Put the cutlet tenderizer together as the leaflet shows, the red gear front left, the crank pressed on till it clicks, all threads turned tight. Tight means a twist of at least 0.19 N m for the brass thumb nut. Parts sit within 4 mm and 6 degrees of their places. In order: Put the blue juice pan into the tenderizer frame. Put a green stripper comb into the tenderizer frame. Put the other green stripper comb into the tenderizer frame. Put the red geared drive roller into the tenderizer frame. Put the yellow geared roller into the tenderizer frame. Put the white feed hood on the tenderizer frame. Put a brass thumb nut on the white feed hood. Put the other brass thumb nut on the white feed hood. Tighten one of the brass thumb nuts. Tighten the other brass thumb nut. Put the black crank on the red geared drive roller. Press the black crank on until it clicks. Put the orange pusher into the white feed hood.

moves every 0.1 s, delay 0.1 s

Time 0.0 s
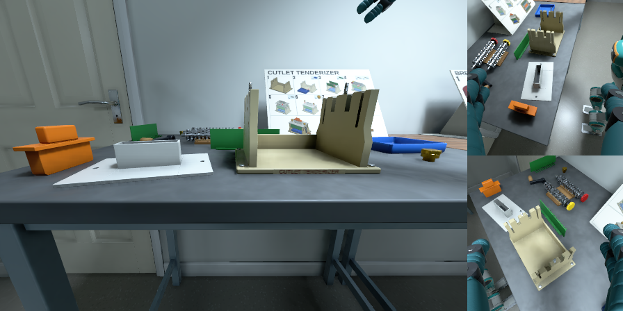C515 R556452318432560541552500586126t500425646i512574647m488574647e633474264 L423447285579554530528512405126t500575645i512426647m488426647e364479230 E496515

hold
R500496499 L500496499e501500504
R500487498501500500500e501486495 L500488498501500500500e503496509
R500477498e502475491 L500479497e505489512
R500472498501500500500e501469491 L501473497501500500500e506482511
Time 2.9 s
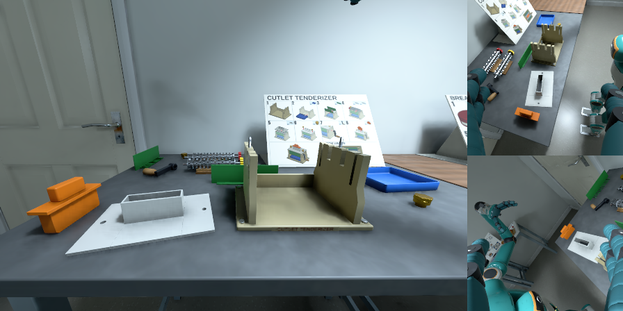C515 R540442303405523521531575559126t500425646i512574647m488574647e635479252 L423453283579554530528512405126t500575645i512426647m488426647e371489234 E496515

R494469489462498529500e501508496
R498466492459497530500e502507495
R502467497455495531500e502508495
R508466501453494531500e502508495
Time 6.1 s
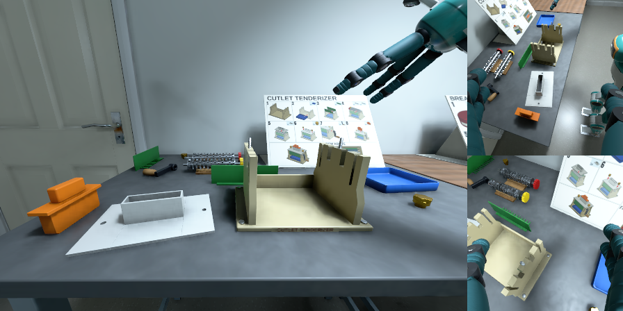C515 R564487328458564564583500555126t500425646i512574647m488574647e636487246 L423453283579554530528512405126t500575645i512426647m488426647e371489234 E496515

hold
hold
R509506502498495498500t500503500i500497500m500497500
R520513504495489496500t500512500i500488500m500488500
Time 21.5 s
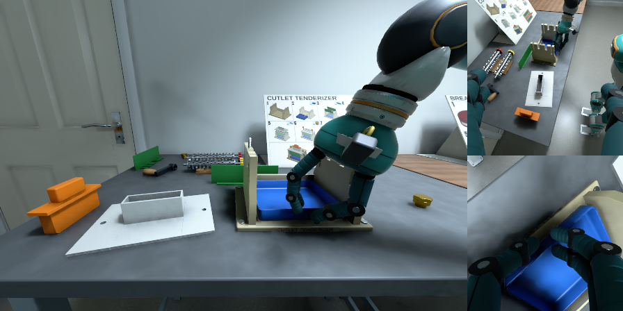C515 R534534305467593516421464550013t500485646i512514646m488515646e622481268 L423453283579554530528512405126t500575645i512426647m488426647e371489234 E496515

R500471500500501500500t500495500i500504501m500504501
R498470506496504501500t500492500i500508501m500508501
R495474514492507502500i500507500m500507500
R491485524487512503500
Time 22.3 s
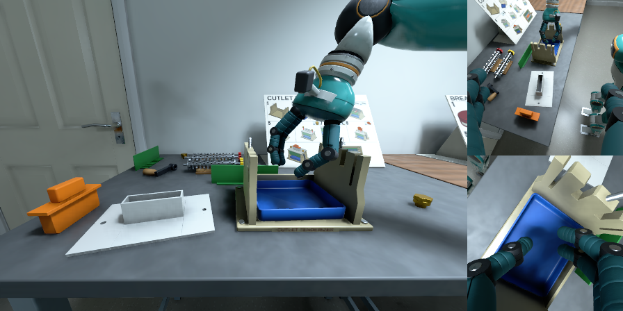C515 R528520319460592499443476579028t500477646i512522646m488522647e613478277 L423453283579554530528512405126t500575645i512426647m488426647e371489234 E496515

R489505536485521513500
R489505535486521514500
R489505535487520515500
R490505533489519516500
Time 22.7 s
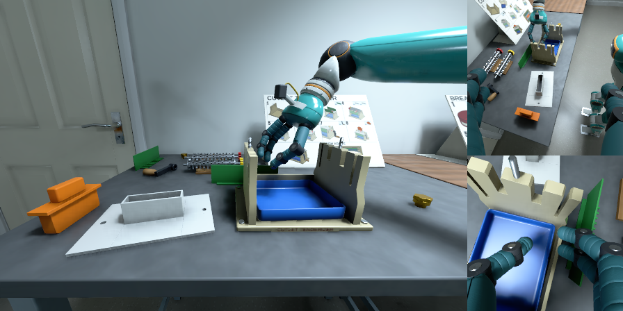C515 R523522334442581493474489596028t500477646i512522646m488522647e606483281 L423453283579554530528512405126t500575645i512426647m488426647e371489234 E496515

R490505531491519516500
R492504526493516514500
R494503519496511511500
R497501510498506506500
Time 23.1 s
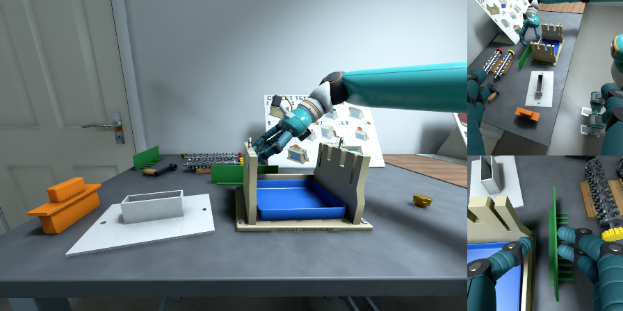C515 R519523347425566500499500600028t500477646i512522646m488522647e601491282 L423453283579554530528512405126t500575645i512426647m488426647e371489234 E496515

hold
hold
hold
R496508501501500499500
R491515503
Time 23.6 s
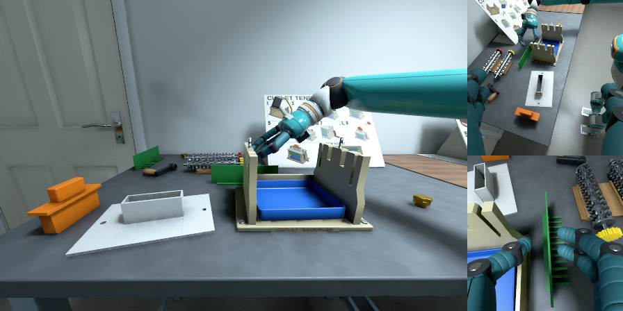C515 R518523348422563501502501600028t500477646i512522646m488522647e600493282 L423453283579554530528512405126t500575645i512426647m488426647e371489234 E496515

R489519503
R489519502
R491517501e493505502
R493513500
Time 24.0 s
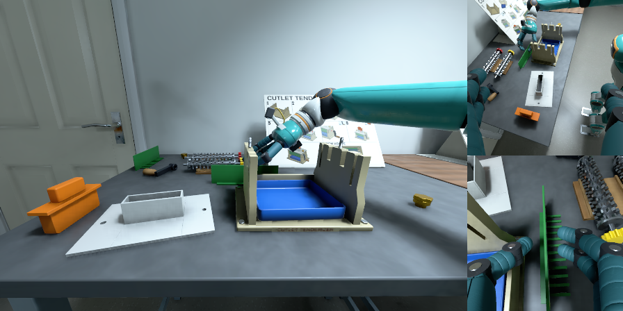C515 R514530350423564502502500600028t500477646i512522646m488522647e596496283 L423453283579554530528512405126t500575645i512426647m488426647e371489234 E496515

R497506500501500500500
R499503500
hold
Rt500505500i500496500m500496500
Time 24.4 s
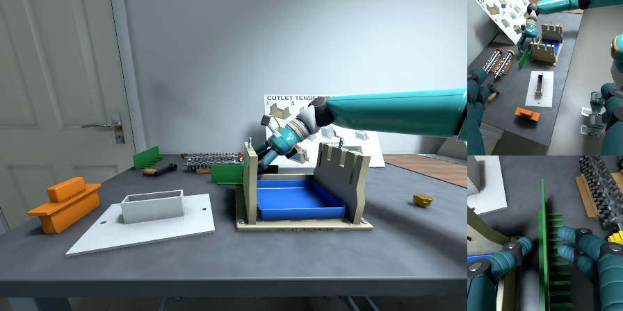C515 R512534350423564502502499600028t500477646i512522646m488522647e595497283 L423453283579554530528512405126t500575645i512426647m488426647e371489234 E496515

Rm500495500
Rt500505500i500496500m500495500
Rt500505500i500495500m500495500
Rt500505500m500495500
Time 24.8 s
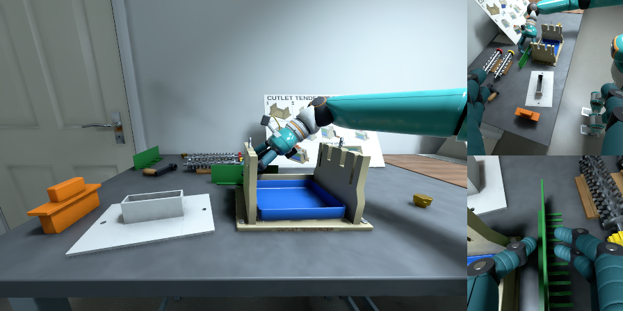C515 R512534350423564502502499600019t500482646i512518646m488517647e595497284 L423453283579554530528512405126t500575645i512426647m488426647e371489234 E496515

Rt500505500i500495500m500495500
Rt500505500i500495500m500495500
Rt500505500i500495500m500495500
Rt500505500i500495500m500495500
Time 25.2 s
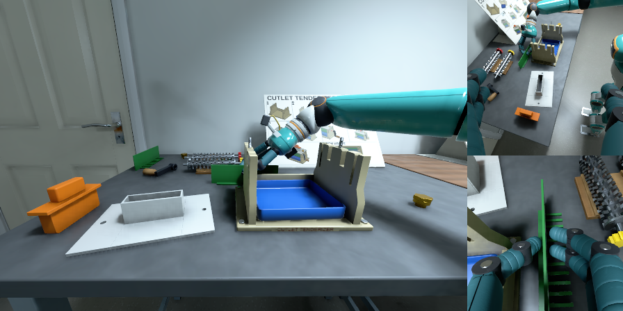C515 R512534350423564502502499600007t500488646i512512647m488512647e595497284 L423453283579554530528512405126t500575645i512426647m488426647e371489234 E496515

Rt500505500i500495500m500495500
Rt500504500i500495500m500495500
Rt500502499i500499499m500498499
Rt500515492i500489495m500488494
Rt500528481i500479488m500478487
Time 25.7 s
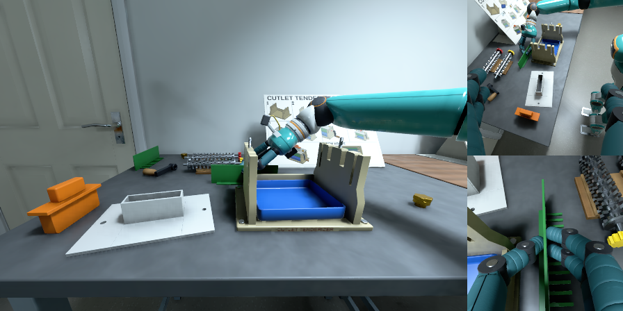C515 R512534350423564502502499600000t500491647i512509647m488508648e595497284 L423453283579554530528512405126t500575645i512426647m488426647e371489234 E496515

Rt500536473i500472483m500471482
R500498500
R500490500t500534475
R500481500t500533475
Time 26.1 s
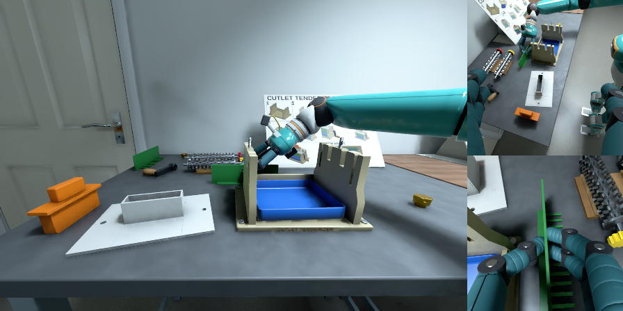C515 R512534350423564502502499600000t500494645i512507646m488507646e595497284 L423453283579554530528512405126t500575645i512426647m488426647e371489234 E496515

R500474499
R501471498
R502466497
R503462495
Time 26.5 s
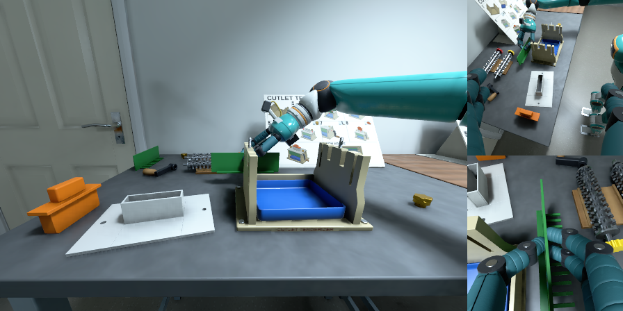C515 R512524349423564502502499600000t500494644i512507646m488507646e596492284 L423453283579554530528512405126t500575645i512426647m488426647e371489234 E496515

R504456492e511477500
R506454488e514475497
R509456482501500500500
R513462474501501500500
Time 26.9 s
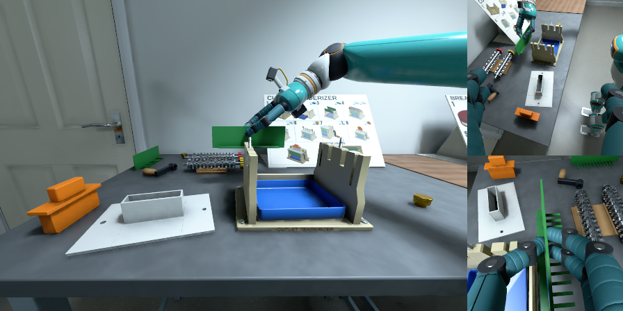C515 R514506346423564503503499600000t500494644i512507646m488507646e601483284 L423453283579554530528512405126t500575645i512426647m488426647e371489234 E496515

R519474466501501500500
R522484460501501500500
R523493457501501500500
R523500456501501501500
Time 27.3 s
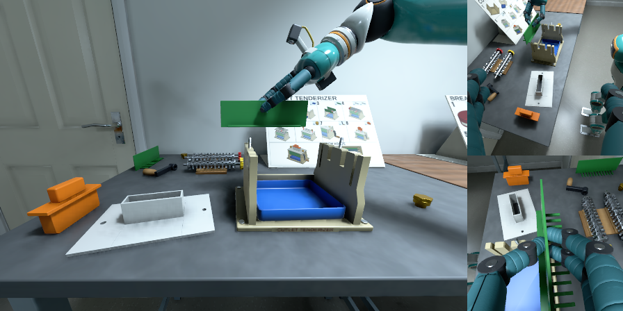C515 R522494332423564506504497600000t500494644i512507646m488507646e615478276 L423453283579554530528512405126t500575645i512426647m488426647e371489234 E496515

R522508458501501501500e535493462
R520513463501501500500
R514516472501500500500
R509516482
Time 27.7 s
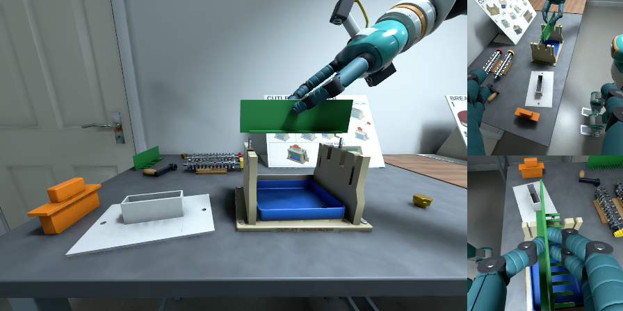C515 R531496314423563509507494600000t500494644i512507646m488507646e630475260 L423453283579554530528512405126t500575645i512426647m488426647e371489234 E496515

R504510492500500500500
hold
hold
hold
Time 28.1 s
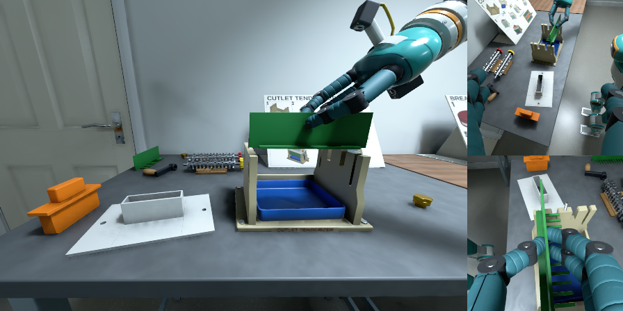C515 R533501309423563510507494600000t500494644i512507646m488507646e633475254 L423453283579554530528512405126t500575645i512426647m488426647e371489234 E496515

R501505500500498500500
R501510500500497500500
R501512501499498500500
R501511501t500532476i500472483
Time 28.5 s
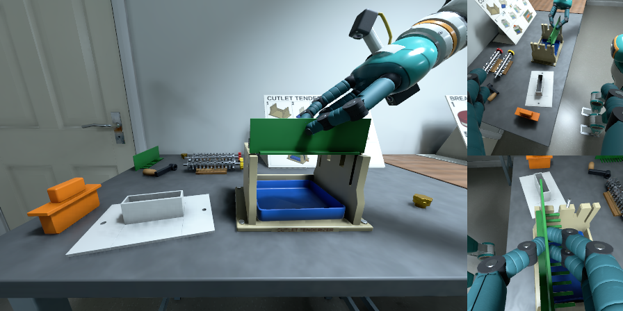C515 R533503309423563507504494600000t500494644i512507646m488507646e633477255 L423453283579554530528512405126t500575645i512426647m488426647e371489234 E496515

R500514500
R499519500
R500521500
R500520500
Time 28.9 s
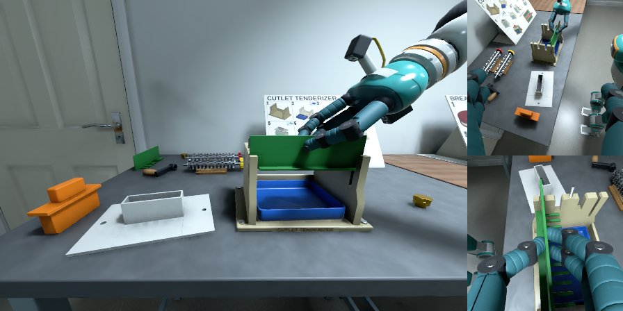C515 R533510310423563507504495600000t500494644i512507646m488507646e633480255 L423453283579554530528512405126t500575645i512426647m488426647e371489234 E496515

R500518500
R500514500
R500508500
hold
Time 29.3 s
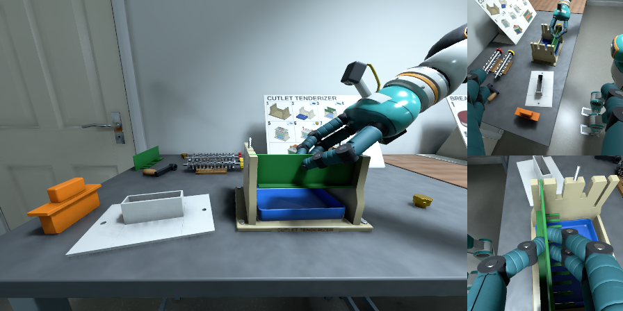C515 R533517310423563507504495600000t500494644i512507646m488507646e633484254 L423453283579554530528512405126t500575645i512426647m488426647e371489234 E496515

hold
hold
Rt500518491i500485493m500484493 L500506510499496500500t500492500i500509500m500509500e497499493
Rt500501500i500499500m500499500 L500514521499492500500t500488500i500512500m500512500e495500487
Rt500499500i500501500m500501500 L499521531499489500500t500489500i500511500m500511500e497505490
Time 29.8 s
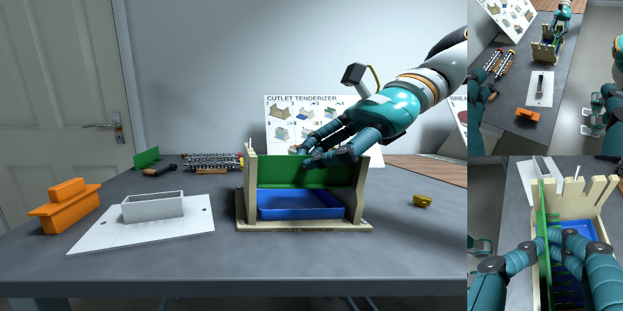C515 R534517310423563507504494600000t500494644i512508646m488507646e633484254 L423454284578554531530512405126t500573646i512429647m488429647e370489233 E496515

Rt500498500i500502500m500502500 L498526538499486500500t500491500i500511500m500511500
Rt500497499i500503499m500503499 L499529543499484500500t500493500i500511500m500511500
Rt500492500i500508500m500508500 L500529544499484500500t500494500i500511500m500511500
Rt500488500i500510500m500509500 L500529544499484500500t500494500i500511500m500511500
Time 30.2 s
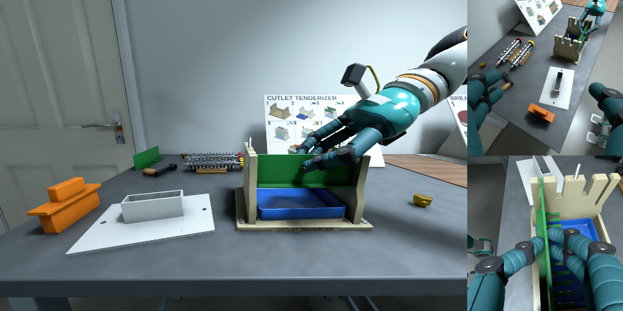C515 R534517310423564507504495600003t500491645i512510646m488510646e633484254 L422464300571555545548510413098t500559646i512444647m488444647e370492230 E496515

R501498500t500491501i500507501 L499529544499483500500t500494500i500511500m500511500
R505491500 L499530544499483500500t500493500i500511500m500511500
R510483500 L499530544499483499500t500492500i500511500m500511500
R514477501500503500500 L500529544499483499500t500491500i500512500m500512500
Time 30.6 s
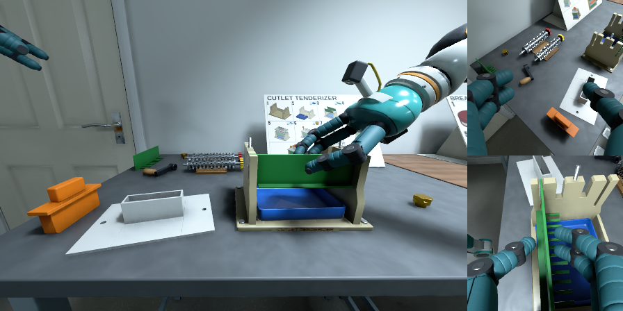C515 R534516310423564507504494600022t500480645i512519647m488518646e633483254 L422477319558556559567508426078t500552646i512457647m488457647e372496233 E496515

R518474503500507500500 L500529544499484499500t500491500i500512500m500512500e512510518
R522474508499514500500 L500530545499484500500t500491500i500512500m500512500e514512520
R524476514498522500500 L500530545499483499500t500490500i500506500m500506500e516511522
R524478517498526500500 L500530545499483499500t500489500i500506500m500506500e518511523
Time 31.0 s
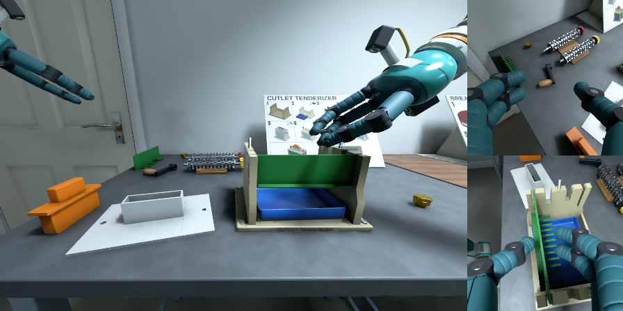C515 R542505311424564515515495599022t500480646i512519647m488519646e637474248 L421490339544557570582506443053t500541646i512471647m488471647e376500240 E496515

R524479517499527500500 L500529544499483499500t500488500i500504500m500504500e521511524
R524481517499527500500 L500530545499483499500t500494499i500502499m500502499e524511526
R524481518498527501500 L501529545499483499500t500490497i500509498m500509498
R523482518498527501500 L501530545499483499500t500496500i500501500m500501500
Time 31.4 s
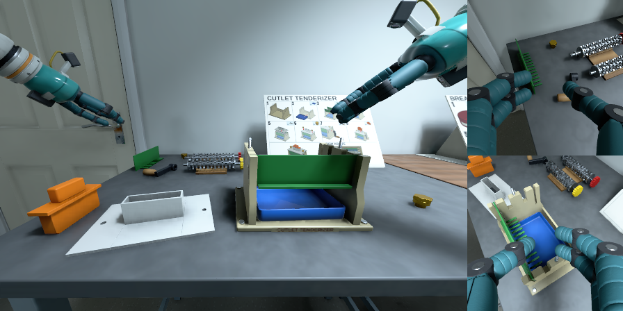C515 R553496319436564542552497585022t500480646i512519647m488519646e639461239 L421503358527558577594504465035t500529646i512477647m488477647e385505250 E496515

R521482517499525500500 L501530545500483499500t500492498i500505499m500505499
R517485513499521500500 L501530545500484499500t500484495i500511497m500511497
R513489510499516501500 L501528542500485499500t500500501i500498501m500498501
R507495505 L500522534500487499500
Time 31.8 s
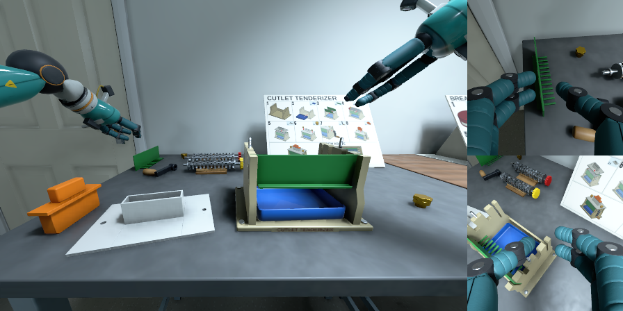C515 R562488327453565561579499561022t500480646i512519647m488519646e639455236 L420516377509559581599502488017t500518643i512484645m488484645e398507262 E496515

R502499502500503500500 L500516525500490499500i500492502m500492502
R500500500 L500508514500494499500
hold
hold
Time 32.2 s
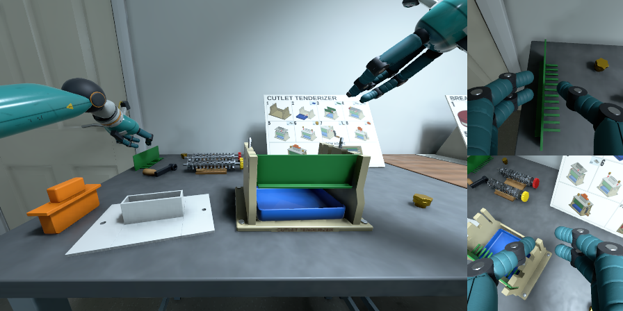C515 R564487328458565564584500555022t500480646i512519647m488519646e639455236 L420524389498559581600500502027t500523646i512478647m488478647e408506269 E496515

hold
L500508504500501500500
L500516509
L500521511
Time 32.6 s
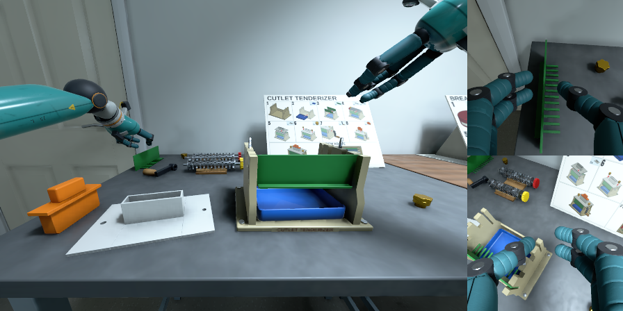C515 R564487328458565564584500555022t500480646i512519647m488519646e639455236 L420525389498559581600500502028t500523646i512478647m488478647e409506270 E496515

L500520511
L500517509
L500512507
L500508504
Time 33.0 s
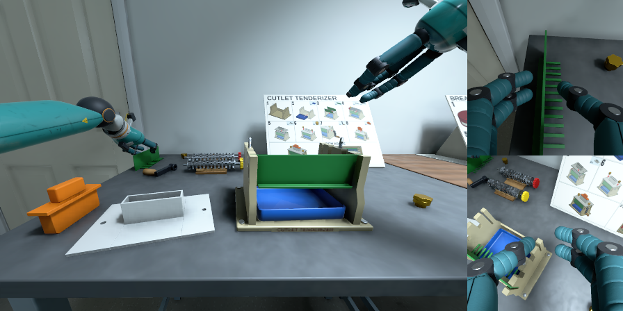C515 R564487328458565564584500555022t500480646i512519647m488519646e639455236 L420533394499559581600500501028t500523646i512478647m488478647e413505272 E496515

hold
hold
Lt500495500i500505500m500505500
Lt500494500i500506500m500506500
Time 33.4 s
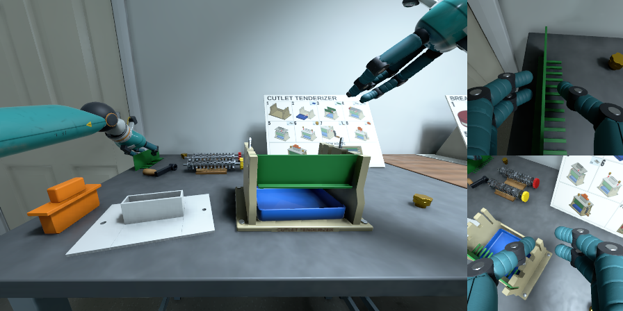C515 R564487328458565564584500555022t500480646i512519647m488519646e639455236 L420535395499559581600500502028t500523646i512478647m488478647e415505273 E496515

Lt500494500i500506500m500506500
Lt500494500i500506500m500506500
Lt500494500i500506500m500506500
Lt500494500i500506500m500506500
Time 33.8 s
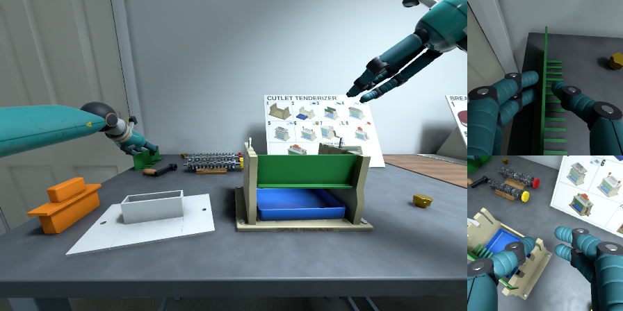C515 R564487328458565564584500555022t500480646i512519647m488519646e639455236 L420535395499559581600500502013t500515646i512485647m488485647e415505273 E496515

Lt500494500i500506500m500506500
Lt500494500i500506500m500506500
Lt500495500i500506500m500506500
Lt500493496i500506497m500506497
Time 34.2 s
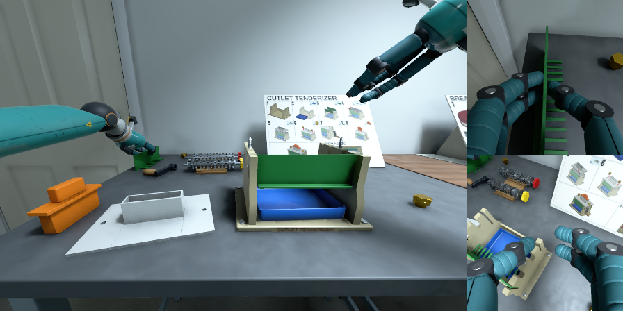C515 R564487328458565564584500555022t500480646i512519647m488519646e639455236 L420535395499559581600500502000t500509646i512491648m488491648e415505273 E496515

Lt500479487i500517491m500517491
L500500500t500468476i500526484m500526484
Lt500466474i500528482m500528482
L500498500t500466475i500528483m500528483
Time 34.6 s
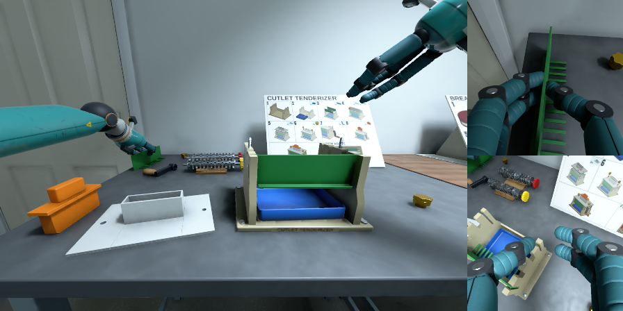C515 R564487328458565564584500555022t500480646i512519647m488519646e639455236 L420535395499559581600500502000t500506644i512493646m488493646e415505273 E496515

L500489500t500467476e501499501
L500479500500501500500
L502473499
L504470498500502500500
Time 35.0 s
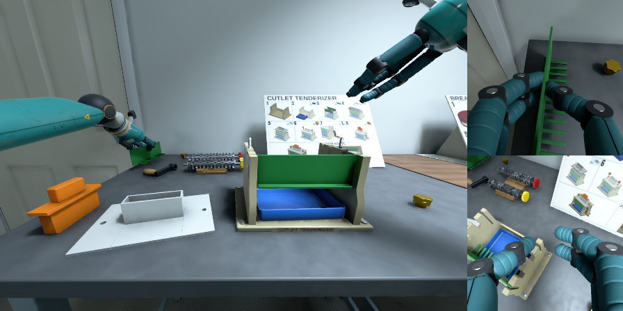C515 R564487328458565564584500555022t500480646i512519647m488519646e639455236 L420529395499559581600500501000t500506644i512493646m488493646e414504273 E496515

L510466494500504500500
L516461491500506500500
L521458487500509500500
L527459485500511500500e494491500
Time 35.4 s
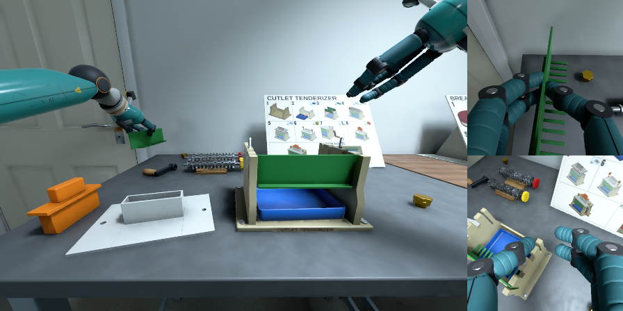C515 R564487328458565564583500555022t500480646i512519647m488519646e639455236 L425513392505558581600501494000t500506644i512493646m488493646e411500274 E496515

L532465482500513500500e496495500
L537471479500515500500e496497500
L539479477500516501500
L541484476500517501500
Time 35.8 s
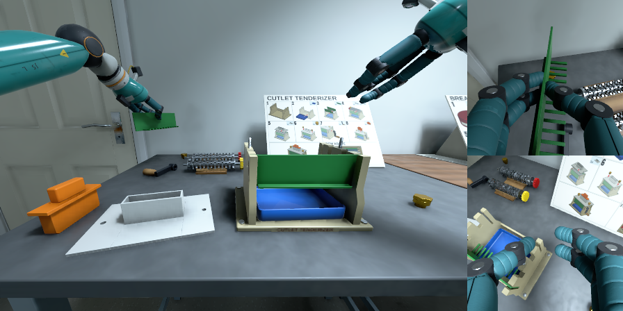C515 R564487328458565564584500555022t500480646i512519647m488519646e639455236 L440499383520558579597501474000t500506644i512493646m488493646e408498273 E496515

L543490475500518500500
L544493475500518500500
L545496475500518500500e506506501
L546498475500518500500e509506502
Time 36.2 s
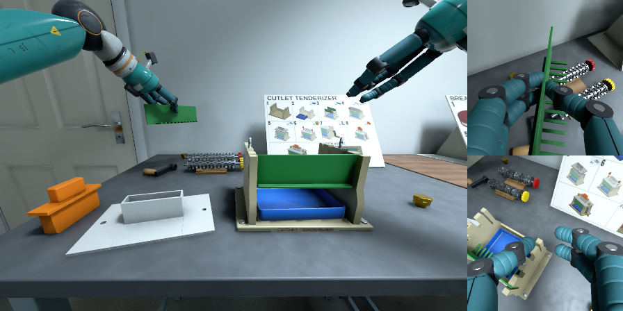C515 R564487328458565564584500555022t500480646i512519647m488519646e639455236 L459495372539559571587502450000t500506644i512493646m488493646e408498273 E496515

L545500475500518500500e510505503
L545499475500518500500e510504504
L545500475500518500500e512504505
L545500475500518500500e514503506
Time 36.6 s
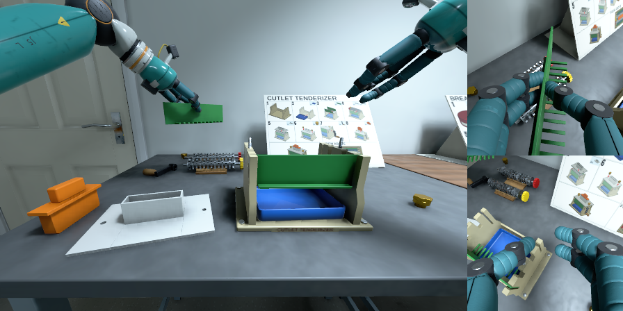C515 R564487328458565564584500555022t500480646i512519647m488519646e639455236 L479495361556559558571503429000t500506644i512493646m488493646e412501274 E496515

L545500475500518500500e516501506
L545501475500518500500e518501506
L545501475501518500500e520501506
L546503475501518501500i500529482m500529482e521501507
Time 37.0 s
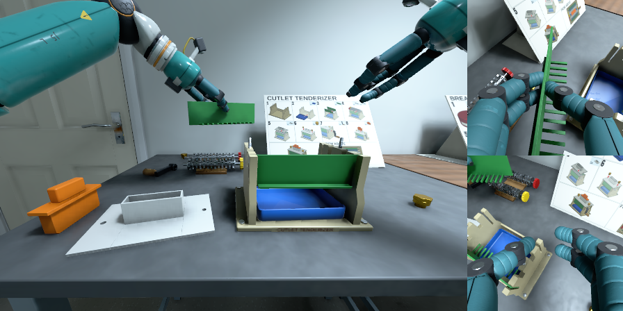C515 R564487328458564564583500555022t500480646i512519647m488519646e639455236 L499495350570559542549504413000t500506644i512493646m488493646e418502276 E496515

L545505476500518500500e523501507
L545507476500518500500e525502506
L543509476501517500500
L540513478501516500500
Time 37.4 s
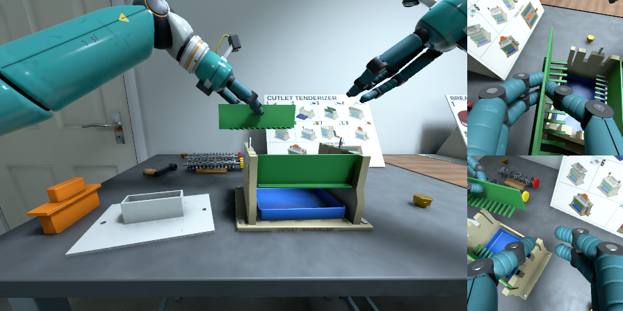C515 R564487328458565564584500555022t500480646i512519647m488519646e639455236 L519497339578559523524505403000t500506644i512493646m488493646e428502279 E496515

L532512483500513500500
L523509487500509500500
L512505493500505500500
hold
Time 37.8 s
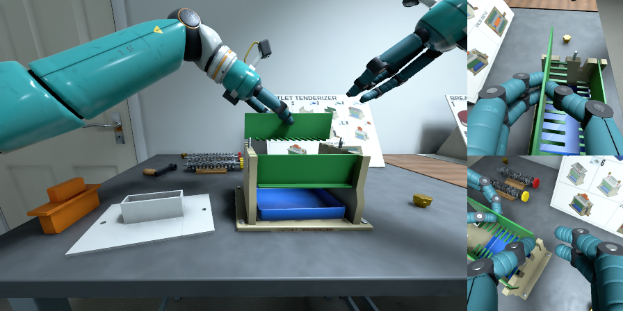C515 R564487328458565564584500555022t500480646i512519647m488519646e639455236 L531502331580559509508505400000t500506644i512493646m488493646e437503280 E496515

L500500500
hold
L500501501
L499504503501498500500
L498507504502497500500
